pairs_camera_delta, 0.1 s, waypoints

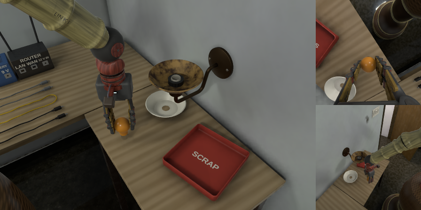R -111 60 785, 3 73 68, -100 4 1, 46. Camera 662, -5 -73 -68

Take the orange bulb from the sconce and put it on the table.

position x=+0 y=+13 z=+10 rotation rx=+0.3 ry=+3.2 rz=+2.4 grip=-5
